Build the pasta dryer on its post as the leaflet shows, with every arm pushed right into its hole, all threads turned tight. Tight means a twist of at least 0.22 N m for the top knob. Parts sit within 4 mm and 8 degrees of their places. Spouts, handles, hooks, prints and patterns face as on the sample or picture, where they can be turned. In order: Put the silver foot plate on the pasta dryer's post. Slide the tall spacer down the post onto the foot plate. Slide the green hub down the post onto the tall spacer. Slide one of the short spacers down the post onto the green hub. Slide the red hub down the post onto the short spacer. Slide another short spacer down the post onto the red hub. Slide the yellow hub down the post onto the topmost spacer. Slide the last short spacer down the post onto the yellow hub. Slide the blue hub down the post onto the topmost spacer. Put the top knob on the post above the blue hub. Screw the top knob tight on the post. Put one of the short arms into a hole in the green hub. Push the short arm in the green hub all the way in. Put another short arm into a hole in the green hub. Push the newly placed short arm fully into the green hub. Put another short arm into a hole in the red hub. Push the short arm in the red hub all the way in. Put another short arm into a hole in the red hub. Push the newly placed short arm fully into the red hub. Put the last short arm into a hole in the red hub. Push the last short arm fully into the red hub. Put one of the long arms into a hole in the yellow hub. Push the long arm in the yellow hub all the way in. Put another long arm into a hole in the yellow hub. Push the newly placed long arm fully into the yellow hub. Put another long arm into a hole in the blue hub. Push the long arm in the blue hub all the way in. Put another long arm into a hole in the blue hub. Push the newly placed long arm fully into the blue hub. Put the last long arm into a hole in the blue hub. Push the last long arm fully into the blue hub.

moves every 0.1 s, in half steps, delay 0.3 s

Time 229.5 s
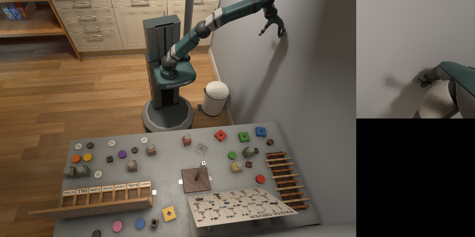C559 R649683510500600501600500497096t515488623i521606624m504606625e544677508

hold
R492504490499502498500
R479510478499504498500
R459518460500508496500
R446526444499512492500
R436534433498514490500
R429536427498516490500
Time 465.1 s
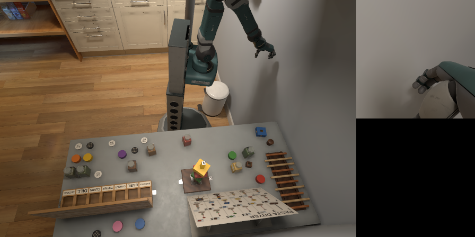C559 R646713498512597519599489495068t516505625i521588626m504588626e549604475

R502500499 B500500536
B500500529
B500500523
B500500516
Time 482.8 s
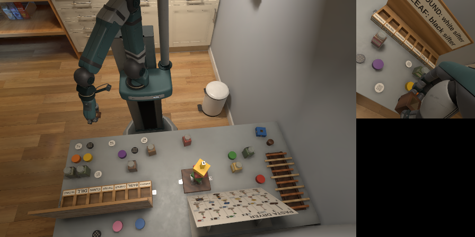C559 R403704375489593536484534407025t515525624i521565625m504566625e454605449

R413484564494538507500
R414486565494538507500
R413484568494540507500
R411484569494540507500
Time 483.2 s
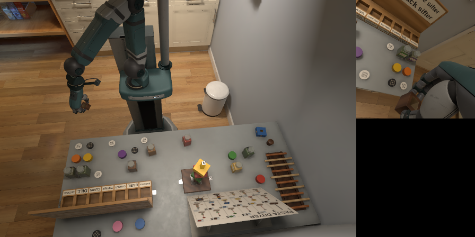C559 R388701386497594533458529414025t515525624i521565625m504566625e457605448

R406484573495538508500
R403482576495538508500
R404482578495538508500
R404482578495536510500
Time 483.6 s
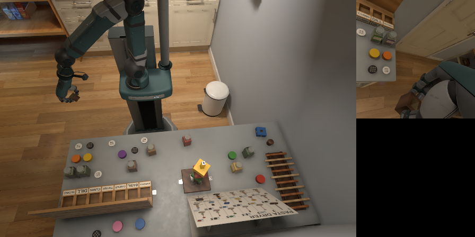C559 R371698398502596529435523428025t515525624i521565625m504566625e457605445

R422486564497526510500
R457492538498514505500
R485496517
hold
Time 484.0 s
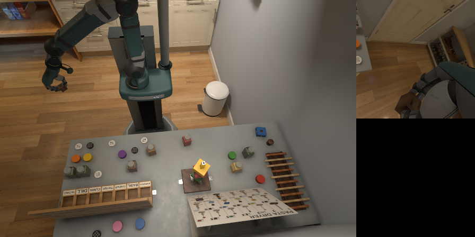C559 R353695412504597524418516446025t515525624i521565625m504566625e451604440

R497500503501500502500
hold
hold
R466492528499512503500
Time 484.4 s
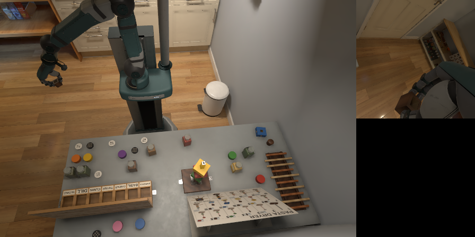C559 R348694416503597523414514451025t515525624i521565625m504566625e449604440

R429486555497522508500
R408484572495528508500
R408484574495528510500
R409482576495526510500
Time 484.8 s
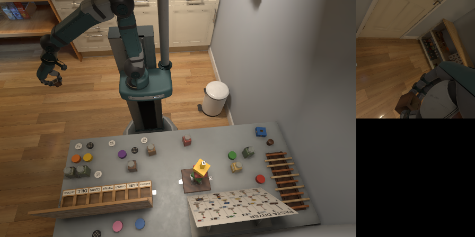C559 R346694418502597522413513453025t515525624i521565625m504566625e447604439

R409484576495524510500
R409484576497522510500
R412484572498520511500
R423484566498518511500
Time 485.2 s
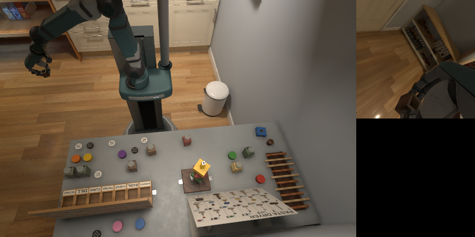C559 R327690432501598518405506471025t515525624i521565625m504566625e436605439

R432488558497516510500
R443490548498512507500
R453492540498510507500
R473494523
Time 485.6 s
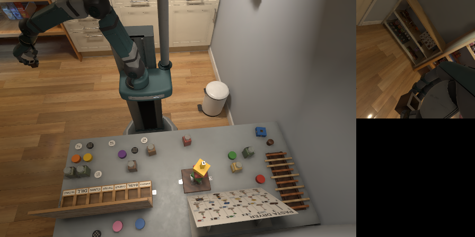C559 R310687445497599516401499484025t515525624i521565625m504566625e423608441

hold
hold
R501500502
Rt500512498m501494498 B499500500
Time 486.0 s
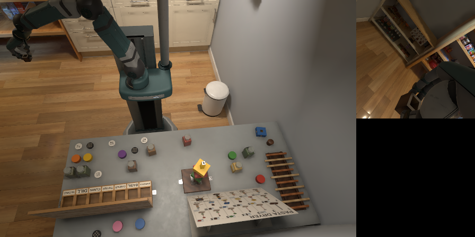C559 R300686453494599515400495492025t515525624i521565625m504566625e416610442

B490500501
B477500503
B467500504
B468500504
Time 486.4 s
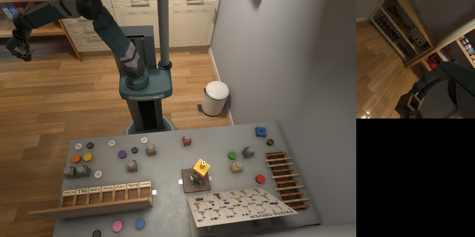C559 R300686453494599515400495492025t515525624i521565625m504566625e416610443

B481500502
B494500504
Rt501514497m500495498 B501500508
B501500515
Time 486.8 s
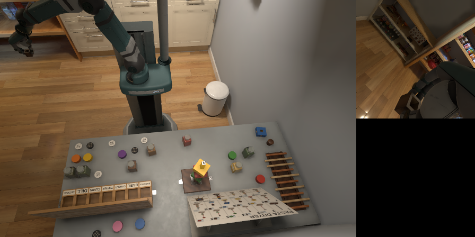C559 R299686464494599515401495491025t515525625i521565625m505566625e415610453

B501500522
B500500530
R500500496 B500500537
B500500544
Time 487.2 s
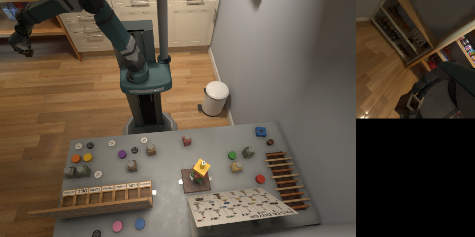C559 R299686461493599515401495488025t515525625i521565625m505566625e415610454

B500500549
B500500555
B500500561
B500500566
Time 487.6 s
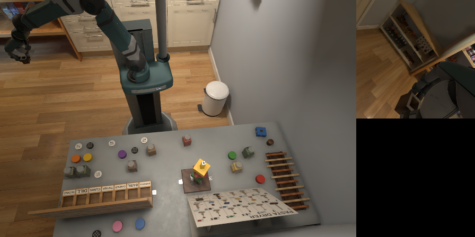C559 R300686447492599514402495479025t515525625i521565625m505566625e416610451

R501500497 B500500571
B500500575
B500500579
B500500582
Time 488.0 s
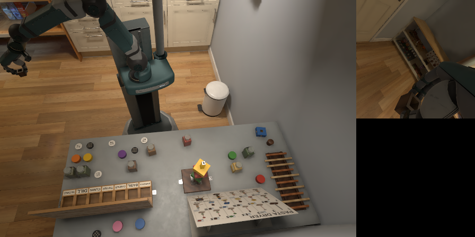C559 R305686422489599513408495462025t515525625i521565625m505566625e419610447

B500500585
B500500587
B500500589
B500500589
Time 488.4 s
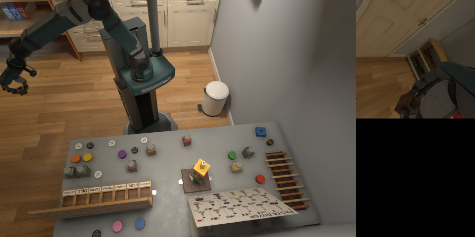C559 R319686393487599510418495443025t515525625i521565625m505566625e425610442

B500500589
B500500590
Rt502514497 B500500589
B500500588
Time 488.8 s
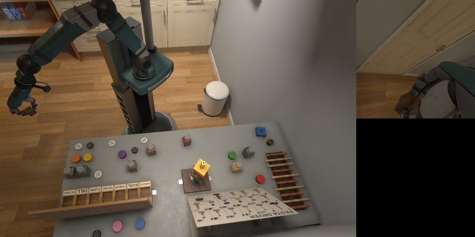C559 R341686364485599506435495424025t515525625i521565625m505566625e431610437

B500500585
B500500583
B500500579
B500500576
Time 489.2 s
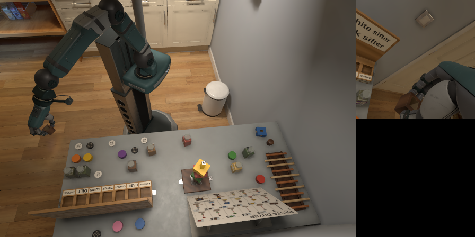C559 R370686341484599502456495410025t516525625i521565625m505566625e439610435

B500500572
B500500568
B500500562
B500500557
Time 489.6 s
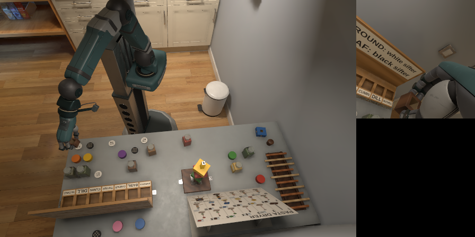C559 R401686327484599499478495403025t516525625i521565625m505566625e446610435

R500500500 B500500551
B500500545
B500500538
R498500501 B500500531
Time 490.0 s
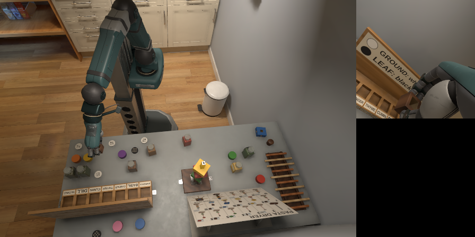C559 R427686322484599496496495400025t516525625i521565625m505566625e452610436

B500500524
B500500517
R500498500 B500500510
B501500504
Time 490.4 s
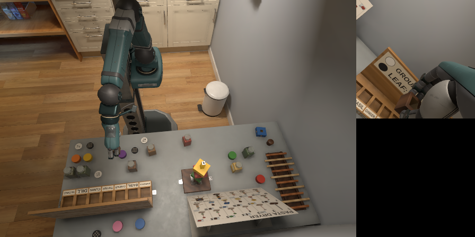C559 R443686321485599494507495400025t516525625i521565625m505566625e455610437

B508500500
R500500500 B518500499
B530500499
B540500500
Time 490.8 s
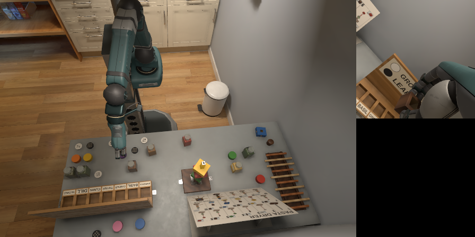C559 R448686321485599493511495401025t516525625i521565625m505566625e457610437

B550500500
B557500500
B563500500
B568500500
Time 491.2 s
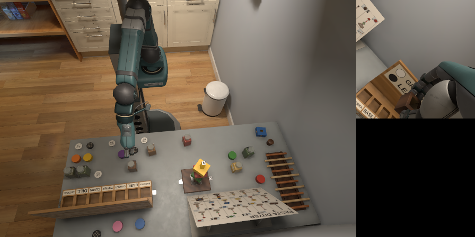C559 R458686322485599493510495401025t516525625i521565625m505566625e467610439

B571500501
B571500501
B570500501
B567500500
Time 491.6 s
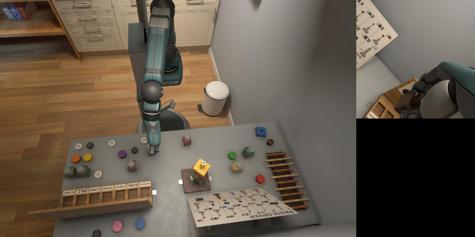C559 R483686325485599493510495401025t516525625i521565625m505566625e492610442

B562500500
B556500500
B548500500
B539500500
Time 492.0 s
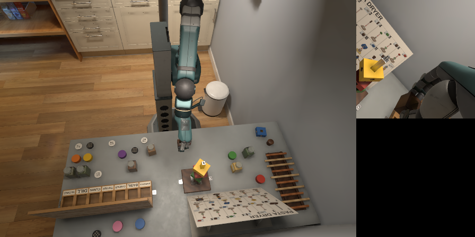C559 R513686329485599493511495401025t516525625i521565625m505566625e521610445

B528500500
B517500500
hold
hold
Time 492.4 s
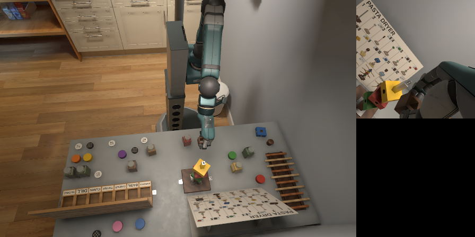C559 R533686331485599493511495401025t516525625i521565625m505566625e541610448

hold
hold
hold
hold
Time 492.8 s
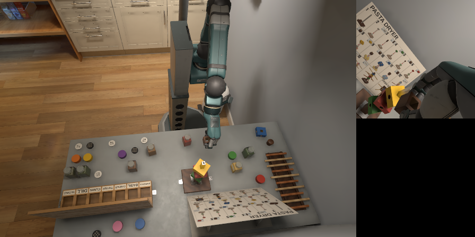C559 R537686332485599493511495401025t516525625i521565625m505566625e545610448

hold
R491500487500502500500
R481500469
R468502446498506501500
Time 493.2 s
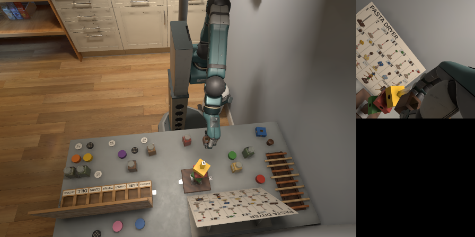C559 R537686332485599493511495401025t516525625i521565625m505566625e545610448

R459502432497506499500
R455502427496506500500
R457502433496506501500
R467502446
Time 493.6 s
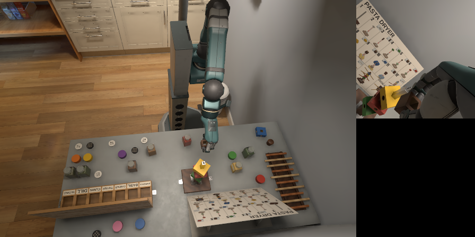C559 R534686328485599494509495401025t516525625i521565625m505566625e544612443

R477500464498504501500
R488500481
hold
Rt500514497m499496499
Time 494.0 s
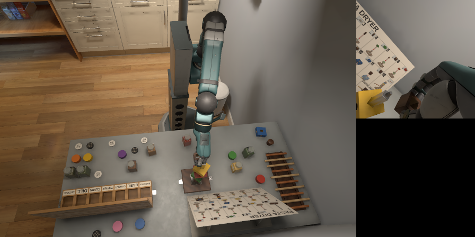C559 R525686312484599493505493400025t516525625i521565625m505566625e541620431

hold
R503498501500500500500
R520498501503496501500
R537500503506492500500
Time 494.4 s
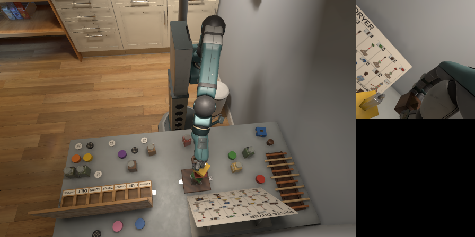C559 R524686310485598492504493400025t516525625i521565625m505566625e540621429

R548504503509490501500
R546506502506492500500
R530514501504494500500
R514522503502498499500
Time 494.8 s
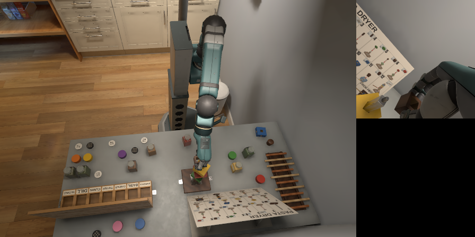C559 R527686310485599494506495400025t515525625i521565625m503566625e541621429

R504526500
R502524499
R502516499
R500506500
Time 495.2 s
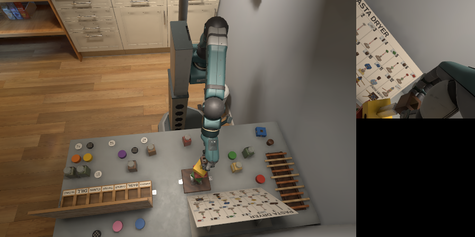C559 R534689311485599497511498401025t515525625i521565625m503566625e543622428

hold
hold
R500502500
R500506500
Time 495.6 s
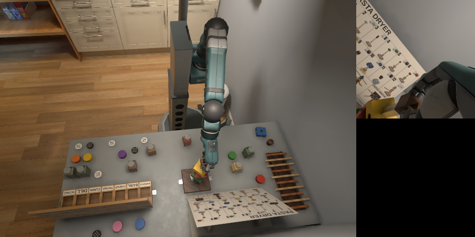C559 R534692311485599497510498401025t515525625i521565625m503566625e543622427

R500510500
R500510500
R501510502
R501508502
R500508500
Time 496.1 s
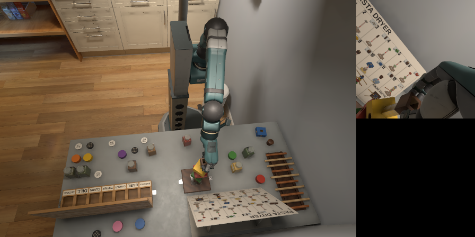C559 R534693311485599496510498401025t515525625i521565625m503566625e543622427

R500510500
R498508501
hold
R500500500
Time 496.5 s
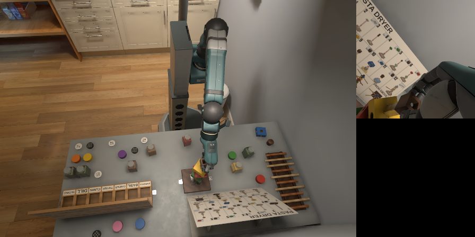C559 R534695311485599497510498401025t515525625i521565625m503566625e543623427

hold
hold
R500516500
R500532500
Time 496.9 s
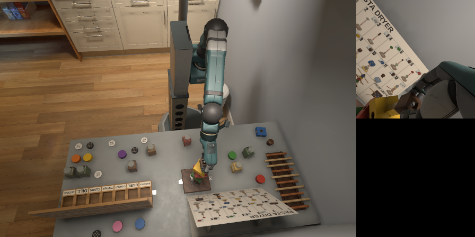C559 R534696311485599497510498401025t515525625i521565626m503566625e543623426

R500540500
R500536500
R500528500
R500520500
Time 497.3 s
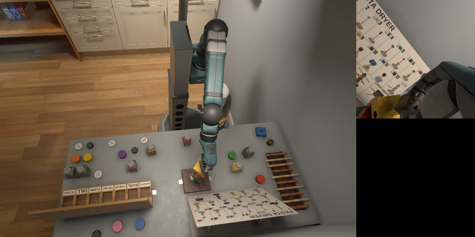C559 R534699311485599497510498401025t515525625i521565625m503566625e543623426

R500516500
R500516500
R500510500
R500504500
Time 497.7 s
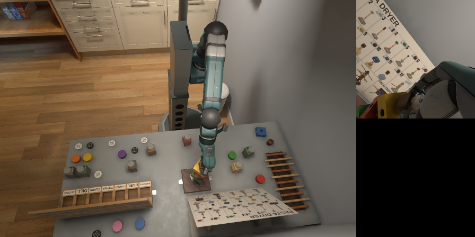C559 R534705311485599497510498401025t515525625i521565625m503566625e543625424

hold
hold
hold
Rt500510497i500494498
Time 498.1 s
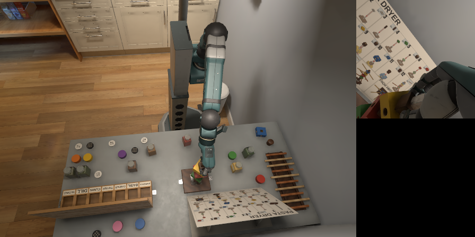C559 R534707311485599496510498401025t515525625i521565625m503566625e543625424

Rt500503499i500498499m500499499
Rt500499500i500501500m500501500
Rt500497500i500503500m500504500
Rt500495500i500505500m500505500
Rt500493500i500510500m500509500
R500500500t500496500i500508500m500506500
Rt500499500i500504500
R500496500
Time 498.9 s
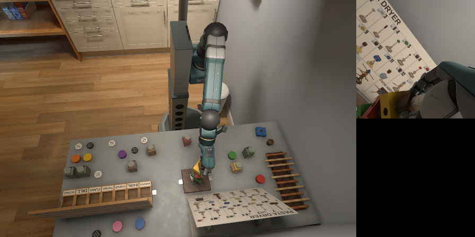C559 R534708311485599497510498401032t515522625i521568625m503569625e543625424

R503480501m501500500
R510462503500498500500
R519450505500496500500
R528448506500496500500
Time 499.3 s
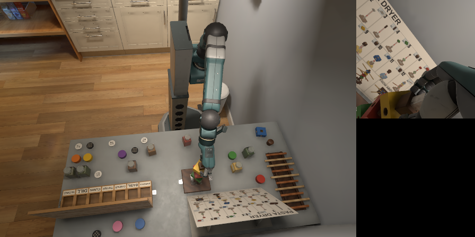C559 R534708311485599497510498401042t515518625i521575625m503575625e543625424

R530456506500496500500
R526466505500496500500
R516482502
R507492502
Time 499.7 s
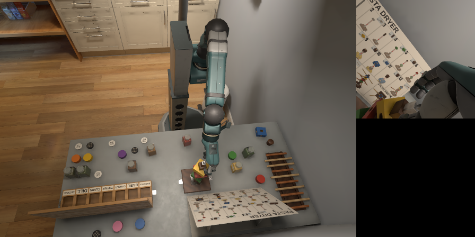C559 R537699312485599496512498401042t515518625i521575625m504575625e544623427

hold
hold
B499500500
B491500500
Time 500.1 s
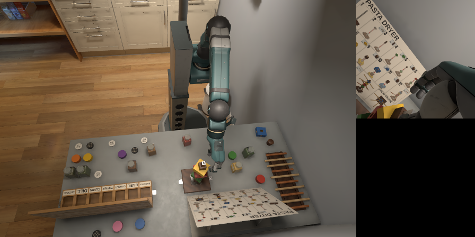C559 R541694312485599496514498401042t515518625i521575625m504575625e545621428

B476500499
B459500498
B448500498
B446500498
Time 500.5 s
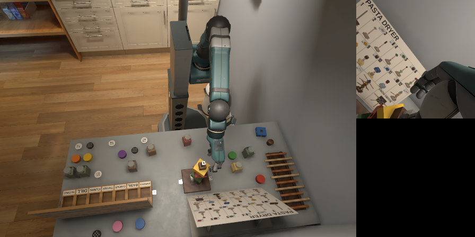C559 R541694312485599496514498401042t515518625i521575625m504575625e544621428

B451500498
R504500500 B463500498
B480500498
B495500497
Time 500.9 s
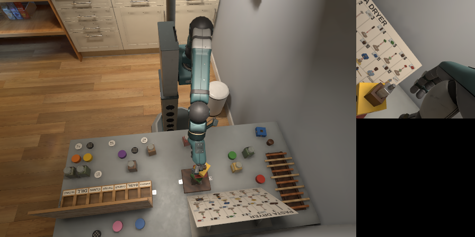C559 R520694310485599496514498401042t515518625i521575625m504575625e525621426

B501500493
B501500486
B500500478
R494500500 B500500470
